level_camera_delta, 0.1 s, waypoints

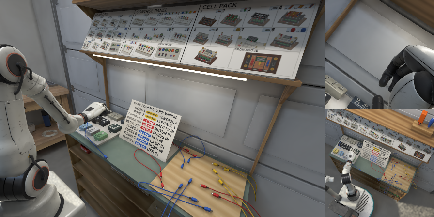R -383 486 919, 25 69 67, 25 -72 65, 10, tips 24 44 154, 25 89 157, 9 62 105, -14 57 94, -31 55 84. Base. Camera 662, 3 40 91, 100 -6 0

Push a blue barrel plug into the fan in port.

R522502462484518480501t500500500i500500500m500500500r500500499l500500500 B500500500
